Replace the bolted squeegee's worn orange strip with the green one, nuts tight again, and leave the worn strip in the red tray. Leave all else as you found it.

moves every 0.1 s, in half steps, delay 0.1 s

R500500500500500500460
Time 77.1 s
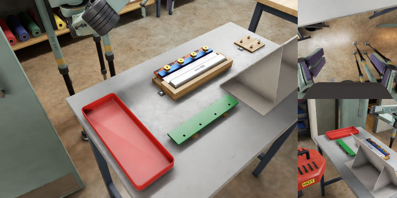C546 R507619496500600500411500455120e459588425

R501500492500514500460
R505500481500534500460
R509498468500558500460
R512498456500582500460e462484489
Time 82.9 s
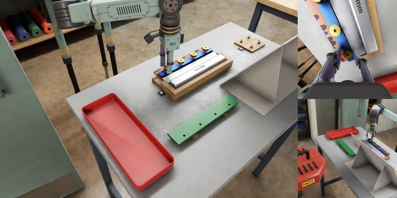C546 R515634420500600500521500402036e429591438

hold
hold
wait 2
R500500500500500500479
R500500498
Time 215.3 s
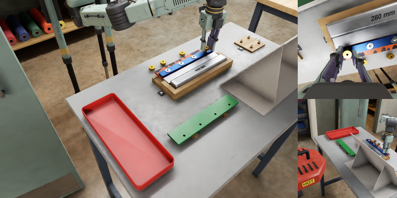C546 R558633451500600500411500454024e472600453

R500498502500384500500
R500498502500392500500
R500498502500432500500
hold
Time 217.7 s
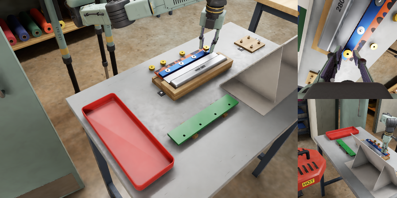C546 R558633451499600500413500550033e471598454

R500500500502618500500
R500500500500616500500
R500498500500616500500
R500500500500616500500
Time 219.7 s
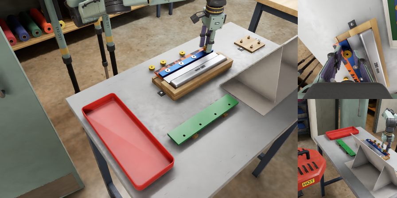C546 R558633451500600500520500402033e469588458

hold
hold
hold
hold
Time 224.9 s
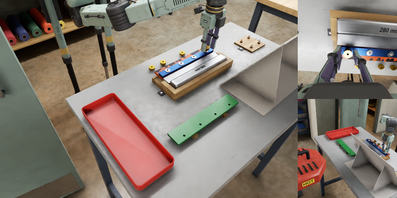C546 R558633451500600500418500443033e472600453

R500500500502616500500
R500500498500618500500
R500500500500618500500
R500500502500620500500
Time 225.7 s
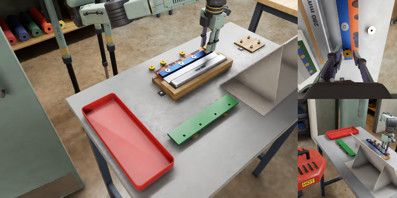C546 R557633451500600500451500587033e471597454

hold
hold
R500500500500498500482
hold
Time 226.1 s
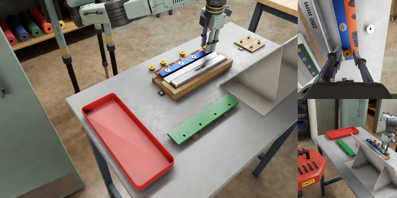C546 R557633451500600500454500589033e471597454

R502500500500500500500
hold
hold
hold
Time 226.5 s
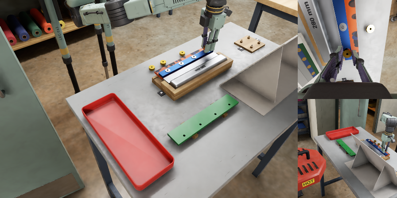C546 R558633451500600500454500589024e471597454

hold
hold
R500500500500498500500
R500500500500478500500
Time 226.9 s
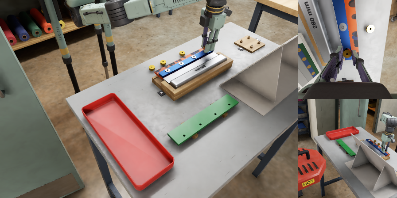C546 R558633451500600500453500589023e471597454

R500500500500450500500
R500500500500420500500
R502500500500394500500
R502500500500384500500
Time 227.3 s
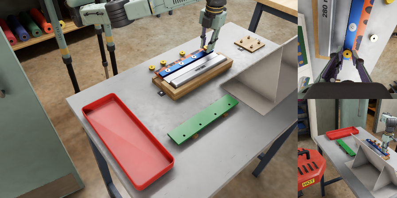C546 R557633451500600500419500558023e471598454

R502500500500384500500
R502500500500384500500
R502500500500380500500
R502500500500380500500
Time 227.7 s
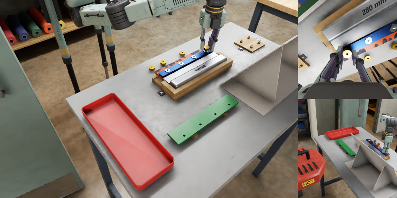C546 R557633451500600500403500474023e472599454

R502500500500380500500
R502500500500382500500
R502500500502382500500
R502496502502422500500
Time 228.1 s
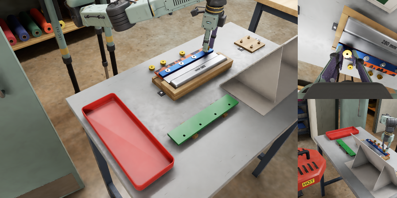C546 R557633451500600500461500408023e472601453

R500492502500472498500
hold
R500498500500500500500
hold
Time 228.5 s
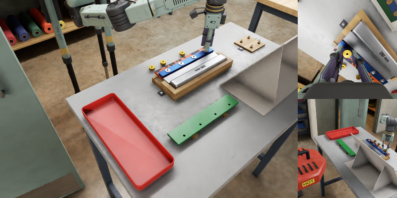C546 R558632451500600500483500401023e472601453

hold
R497486507500512500500
R492474513500528500500
R484478529500558500500
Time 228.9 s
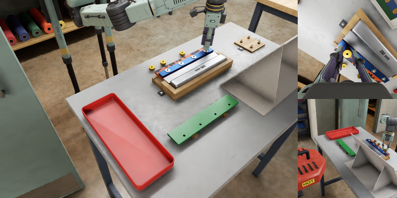C546 R557630452500600500477500403023e472600454

R476492540500586500500
R471500547500600500500
R471500549502606502500
R473500547502606502500e480496489
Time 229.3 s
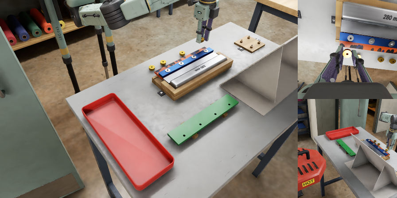C546 R552628461501600499423500436023e467597451

R472506545502608500500e480494489
R480518531502610500500
R490530516502608500500
R497540507502608502500
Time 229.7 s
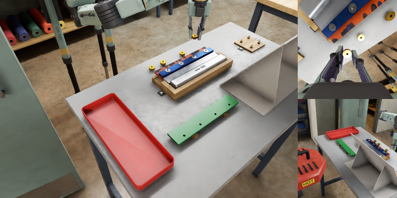C546 R547631469500600500401500513023e463596449

R500544500500606500500
R500542500500600500500
R500540500502592500500
R500530500500570500500
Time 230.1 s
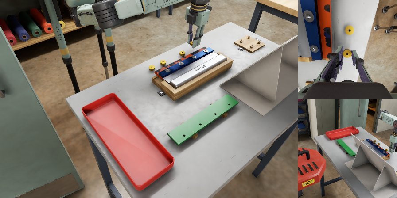C546 R547640469500600500438500579023e461596448

R500522500500548500500
R500516500500524500500
R500514500
R500510500
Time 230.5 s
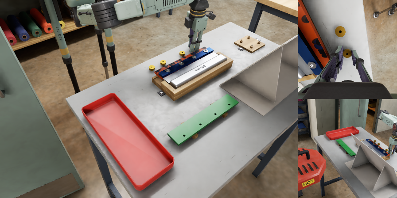C546 R547645469499600500465500594023e460596447

hold
hold
R500502500500500500512
hold
hold
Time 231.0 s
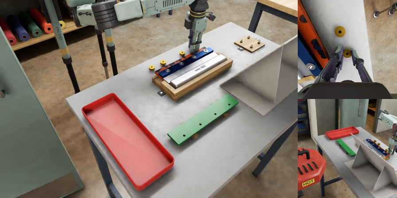C546 R547646469500600500465500594023e460596447

hold
hold
hold
R500488500
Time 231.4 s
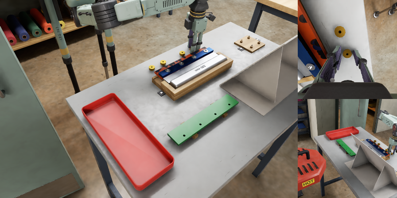C546 R547646469500600500465500594036e460596447

R500468500
R500444498
R499424492500498500500
R492432471500492500500
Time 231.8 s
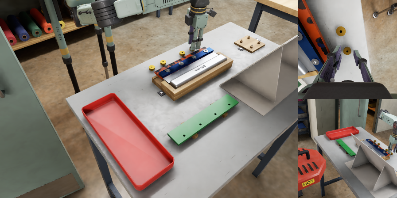C546 R547639469500600500465500594036e460594448

R481464438500484500500
R475486413500480500500
R472496409500478500500
R473496413500478500500
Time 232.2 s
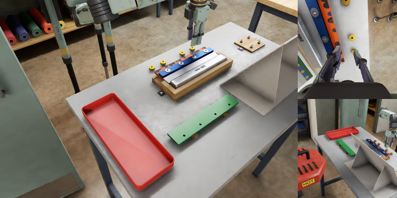C546 R543630457500600500456500590036e456591447

R475496415500480500500
R479498428498482500500
R484500448498486500500
R492500471
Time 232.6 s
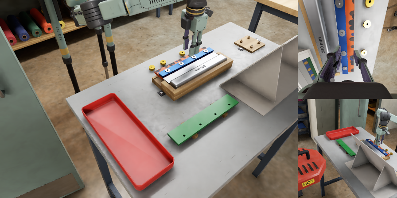C546 R538629439500600501442500582036e451593444

R498500488500498500500
R500500498
hold
hold
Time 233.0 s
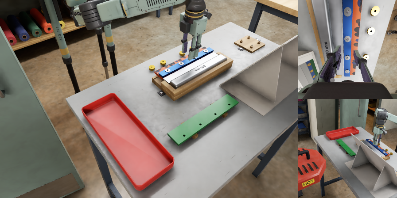C546 R537629435500600501440500580036e450594443

hold
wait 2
R500522498
R500542498
R500544498
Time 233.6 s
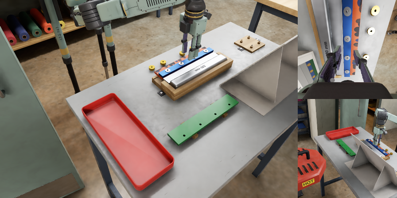C546 R537630435500600500440500580036e450594443

R500532498
R498518498
hold
R500500500
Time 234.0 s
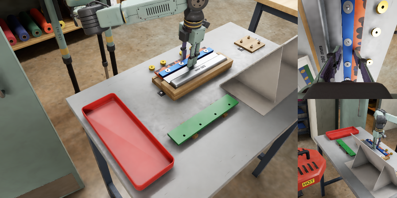C546 R536638435500600500440500580036e449598441

hold
R500500502500500500479
hold
R500500500
hold
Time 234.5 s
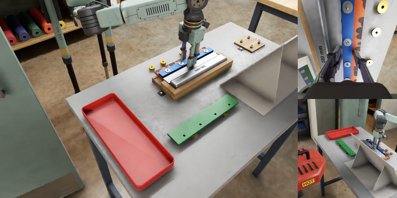C546 R536638435500600500440500580032e449598441

hold
hold
hold
hold
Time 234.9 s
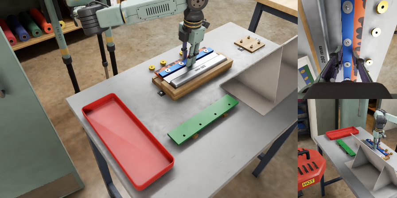C546 R536638435500600500440500580025e449598441

R500498500
R500490500
R500480500
R500474500
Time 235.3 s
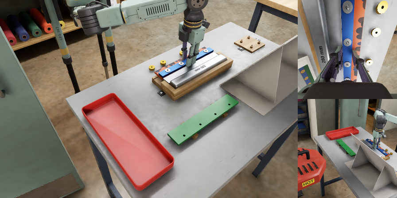C546 R536637435500600500440500580025e449597441

R500474500
R500476500
R500478500
R500484500
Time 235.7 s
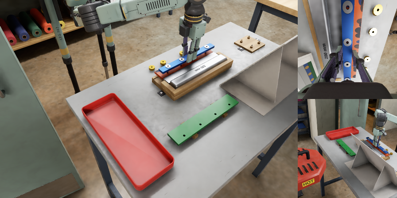C546 R536632435500600500440500580025e450595442

hold
hold
hold
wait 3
R488500516
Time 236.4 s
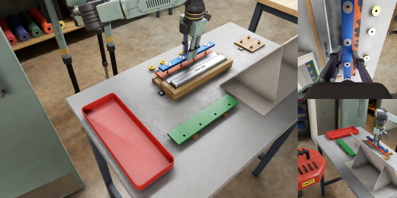C546 R536630435500600500440500580025e450594443

R474500532
R466496543
R461496548
R461498550
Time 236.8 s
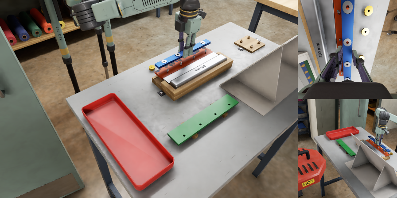C546 R532630441500600500440501580025e444593441

R459500553
R461504550
R463514548
R471530539
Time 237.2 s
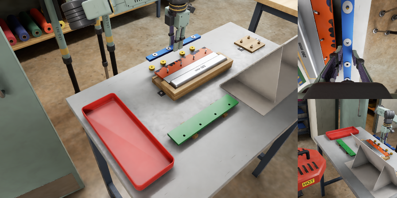C546 R523631452500600500440501580025e436592439

R480546527
R490552514
R495550505
R498534500
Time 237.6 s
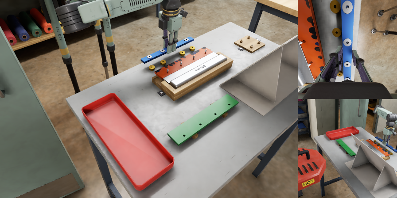C546 R519640458500600500440500580025e432595437

R500522500
R500514500
R500510500
R500504500
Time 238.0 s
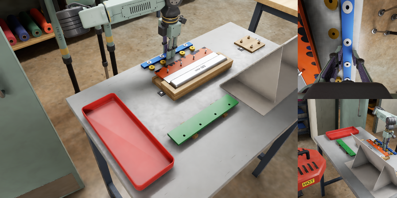C546 R518646458500600500440500580025e432597436

hold
hold
hold
R500502500500500500510
R500502500500500500507
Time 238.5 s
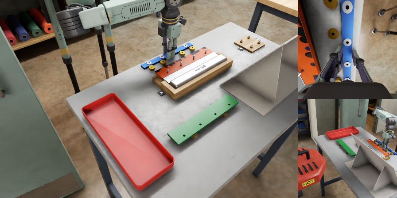C546 R518646458500600500440500580025e432598436

hold
hold
R500496500
R500480500
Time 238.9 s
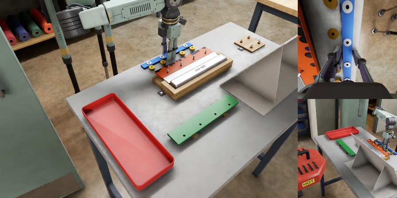C546 R518647458500600500440500580032e432598436

R502464500496500499500
R504466497489500492500
R505478493480500485500e482490501
R505486491475500479500e481506495
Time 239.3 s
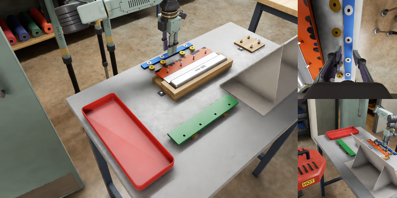C546 R519640458504600494440507580032e431594437

R507490493472500478500e479500497
R507490493473500480500e480490501
R507488493471500480500e484498498
R505490493472500478500e489514494
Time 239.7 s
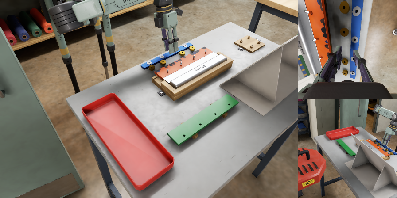C546 R520638456520594474443533575032e426594436

R505492491472500478500e487508496
R506492489473500480500e486496500
R508496489473500480500e493506497
R510502488473500480500e501522492
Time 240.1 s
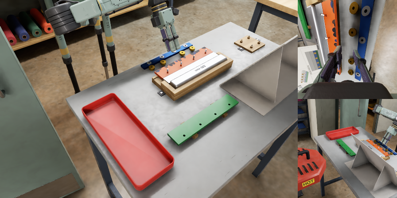C546 R522636454534582455450557566032e424595436

R510506488472500478500e499518494
R510506488472500478500e498504498
R508506487470500478500e496496501
R508508487471500480500
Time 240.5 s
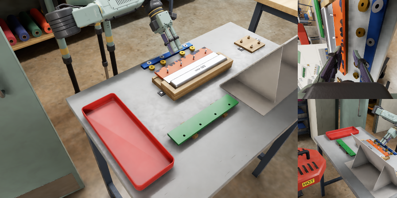C546 R524637451546564439461577551032e423598434

R510508486473500480500
R510506488473500480500
R508506489475500479500
R507504493480500485500
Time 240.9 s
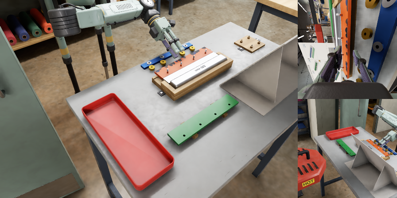C546 R526639448554542428474591534032e424597435

R503504495486500490500
R502502498493500495500
R500500498498500498500
R500500500
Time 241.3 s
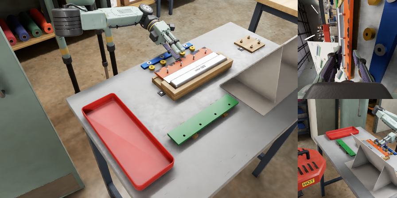C546 R527639447557532424481595525032e427597435

hold
R500500500500500500490
hold
hold
hold
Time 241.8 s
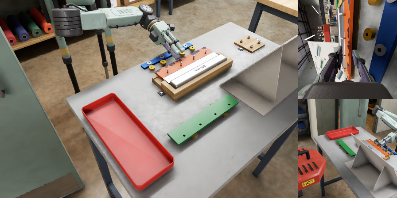C546 R527639447557532424481595525026e427597435

R502502500
R505510495
R508518489
R510518486
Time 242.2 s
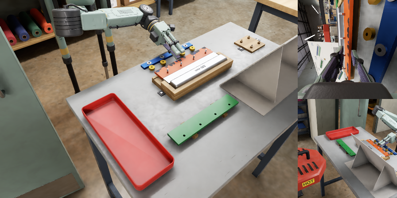C546 R527640447557532424481595525022e427597435

R510510486
hold
R502500498
hold
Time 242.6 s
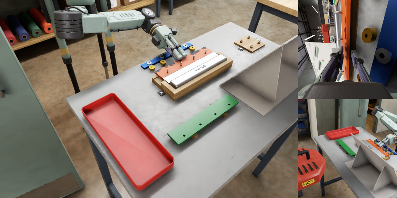C546 R529642444557532424481595525022e428599434

hold
R500500500500500500477
hold
hold
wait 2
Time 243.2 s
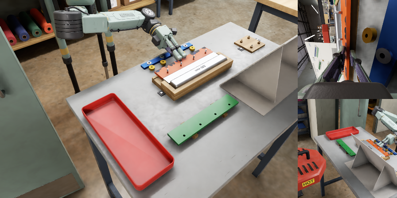C546 R529642444557532424481595525010e428599434

hold
hold
hold
R500496500498500498500
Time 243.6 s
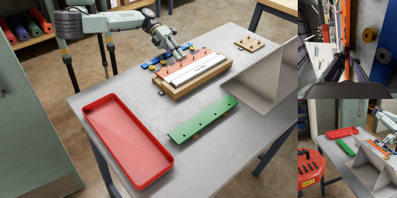C546 R529642444557532424481595525009e428599434

R500490500495500495500
R500486502493500493500
R500484502491500493500
R500490500493500495500
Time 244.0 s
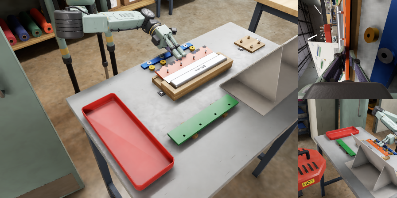C546 R529641445558527423484596522009e428598435

hold
R498498498498500498500
hold
R500498500
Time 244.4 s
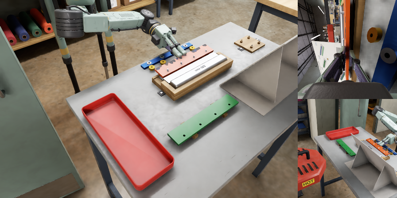C546 R529639445559524423486597519008e428598435

hold
hold
R500488500495500497500
R500478500493500495500
R500468500493500495500
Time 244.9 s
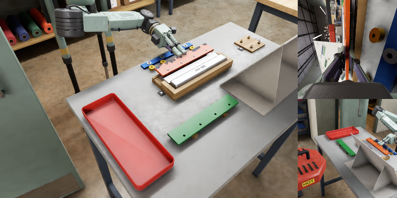C546 R529638445559521422487598517008e428598435

R498460498
R495450497502502502500
R491446491509506505500e476496500
R476464477513512506500e474524488
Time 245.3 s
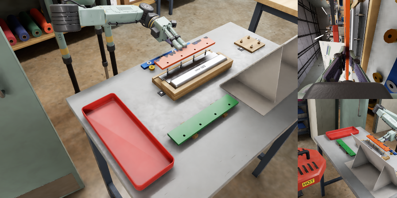C546 R528628444558521421488598517008e426594436

R464484465513520506500e480522489
R459494458513524504500
R458496460511526504500
R457496458511528504500
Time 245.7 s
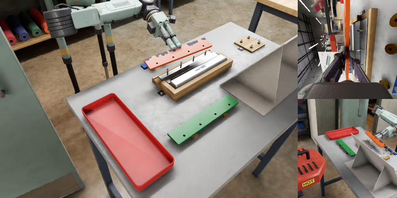C546 R521625436545532417487595529008e421597435

R457496456509528505500e489482508
R455496458507528505500e489476510
R456494460507528503500
R457496458506530501500
